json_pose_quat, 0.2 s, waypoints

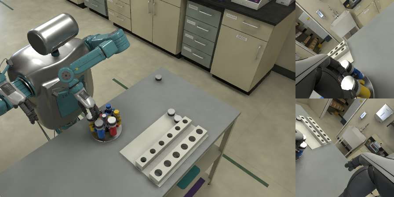R 299 -314 322, 0 0 -100, 100 -1 0, 96, tips 15 -12 123, 21 106 124, 4 106 125. L 377 -83 140, 2 2 -100, -100 -6 -2, 31, tips 15 -23 124, 22 -70 125, 4 -69 125. Base. Camera 1035 -568 1016, -40 59 -70, 83 56 1
{"right": {"position": [0.299, -0.314, 0.322], "rotation": [0.002, 0.710, 0.704, 0.000], "gripper": 0.096, "thumb": [0.015, -0.012, 0.123], "index": [0.021, 0.106, 0.124], "middle": [0.004, 0.106, 0.125]}, "left": {"position": [0.377, -0.083, 0.140], "rotation": [0.011, -0.728, 0.686, 0.000], "gripper": 0.031, "thumb": [0.015, -0.023, 0.124], "index": [0.022, -0.070, 0.125], "middle": [0.004, -0.069, 0.125]}, "base": [0.000, 0.000, 0.000]}

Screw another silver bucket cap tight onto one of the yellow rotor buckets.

{"right": {"rotation": [0.002, 0.711, 0.704, 0.000]}, "left": {"position": [0.378, -0.083, 0.139], "rotation": [0.011, -0.547, 0.837, -0.003], "gripper": 0.016, "thumb": [0.017, -0.052, 0.115], "index": [0.021, -0.051, 0.119], "middle": [0.005, -0.059, 0.122]}}
